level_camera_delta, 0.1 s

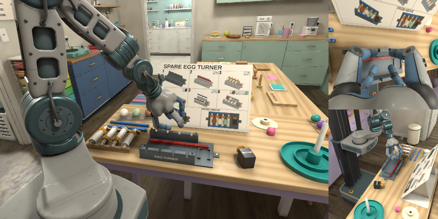R 25 368 649, 42 84 34, 54 8 -84, 48, tips 0 -34 158, 34 0 158, 0 33 158, -34 0 157. Base. Camera 493, -2 44 90, 100 4 0

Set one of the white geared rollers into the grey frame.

R440495509514497496501t500500500i500500500m500500500r501500500 B500500500
